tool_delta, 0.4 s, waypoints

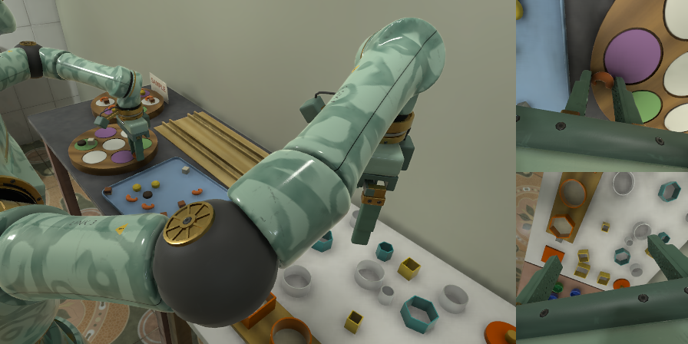R 158 339 392, 0 100 0, 13 0 99, 110. L -316 591 872, 0 100 0, -61 0 79, 28. Base. Camera 634, 3 59 81, 100 -5 0

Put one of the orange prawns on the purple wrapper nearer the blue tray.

R500500500 L503502500500501506499 B500500500
